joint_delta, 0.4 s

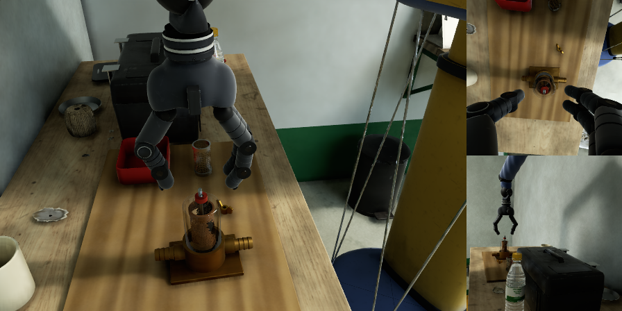R joints 99 11 -117 96 -64 6 14, 730 68 197, 0 0 -100, -94 33 0, 73, tips 0 -49 177, 15 47 178, -15 47 178. Torso joints 922. Camera 892 490 531, -38 -74 -56, -88 47 -1

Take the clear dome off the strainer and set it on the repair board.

R491496489493512493497501t500500500i500500500m500501500 T501
